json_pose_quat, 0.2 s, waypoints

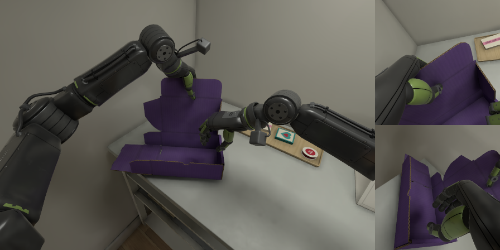R 485 61 138, 3 19 -98, 21 96 19, 30, tips 15 25 124, 21 69 125, 4 69 125, -12 70 122, -28 73 109. L 596 155 221, -1 -25 -97, -100 -4 2, 0, tips 16 -53 121, 20 -66 124, 5 -63 124, -12 -62 121, -28 -87 110. Base. Head 17 39. Camera 105 25 522, 74 22 -64, 29 -96 0
{"right": {"position": [0.485, 0.061, 0.138], "rotation": [0.007, 0.108, 0.989, 0.096], "gripper": 0.030, "thumb": [0.015, 0.025, 0.124], "index": [0.021, 0.069, 0.125], "middle": [0.004, 0.069, 0.125], "ring": [-0.012, 0.070, 0.122], "little": [-0.028, 0.073, 0.109]}, "left": {"position": [0.596, 0.155, 0.221], "rotation": [0.095, 0.716, -0.686, 0.082], "gripper": 0.000, "thumb": [0.016, -0.053, 0.121], "index": [0.020, -0.066, 0.124], "middle": [0.005, -0.063, 0.124], "ring": [-0.012, -0.062, 0.121], "little": [-0.028, -0.087, 0.110]}, "base": [0.000, 0.000, 0.000], "head": [0.291, 0.686]}

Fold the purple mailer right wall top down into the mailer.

{"right": {"position": [0.464, 0.067, 0.137], "rotation": [0.017, 0.211, 0.975, 0.071], "thumb": [0.015, 0.024, 0.124], "index": [0.021, 0.070, 0.125], "little": [-0.027, 0.072, 0.109]}, "left": {"position": [0.596, 0.155, 0.223], "rotation": [0.095, 0.717, -0.686, 0.082], "thumb": [0.018, -0.075, 0.107], "index": [0.020, -0.049, 0.118], "middle": [0.004, -0.057, 0.122], "ring": [-0.012, -0.061, 0.121], "little": [-0.028, -0.087, 0.109]}, "head": [0.290, 0.687]}
